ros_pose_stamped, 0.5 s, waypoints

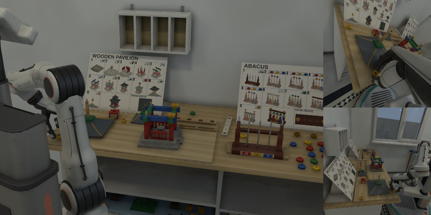R 331 379 43, 0 0 -100, 87 -49 0, 21, tips 22 45 177, 33 88 178, 9 87 178, -14 57 88, -30 57 79. Base. Camera -636 -694 751, 79 46 -39, 51 -86 1
pose: {position: {x: 0.3306, y: 0.3793, z: 0.0426}, orientation: {x: -0.865, y: -0.503, z: 0.002, w: 0.000}}
gripper: {position: 0.0213}
thumb: {thumb_x: 0.0217, thumb_y: 0.0449, thumb_z: 0.1766}
index: {index_x: 0.0334, index_y: 0.0883, index_z: 0.1783}
middle: {middle_x: 0.0091, middle_y: 0.0868, middle_z: 0.1778}
ring: {ring_x: -0.0141, ring_y: 0.0571, ring_z: 0.0878}
little: {little_x: -0.0298, little_y: 0.0568, little_z: 0.0789}
base: {forward: 0.0000, left: 0.0000, turn_left: 0.000}

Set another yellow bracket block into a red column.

pose: {position: {x: 0.3685, y: 0.3017, z: 0.1007}, orientation: {x: -0.900, y: -0.436, z: -0.003, w: 0.000}}
gripper: {position: 0.0066}
thumb: {thumb_x: 0.0229, thumb_y: 0.0571, thumb_z: 0.1736}
index: {index_x: 0.0325, index_y: 0.0813, index_z: 0.1759}
middle: {middle_x: 0.0088, middle_y: 0.0813, middle_z: 0.1758}
ring: {ring_x: -0.0139, ring_y: 0.0587, ring_z: 0.0802}
little: {little_x: -0.0304, little_y: 0.0588, little_z: 0.0730}
